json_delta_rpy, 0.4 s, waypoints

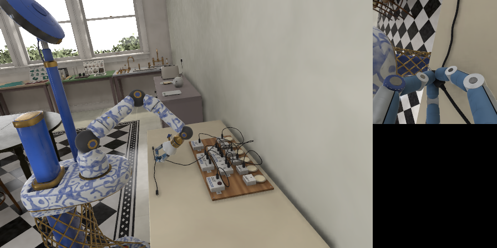R 379 133 51, -68 28 -67, 62 -27 -74, 5, tips 0 -8 144, 11 3 145, -12 3 145. Base. Camera 423 -1107 750, 11 92 -38, 98 -15 -9

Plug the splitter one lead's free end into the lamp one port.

{"arm": {"position": {"x": 89.9, "y": 23.8, "z": 110.6}, "rotation": {"roll": -5.4, "pitch": -18.4, "yaw": 4.5}, "grip": 0.00, "thumb": {"thumb_x": 0.0, "thumb_y": 2.0, "thumb_z": -1.0}, "index": {"index_x": -16.0, "index_y": -3.0, "index_z": -7.9}, "middle": {"middle_x": 16.1, "middle_y": -2.9, "middle_z": -8.0}}, "base": {"forward": -0.1, "left": 0.1, "turn_left": 0.0}}
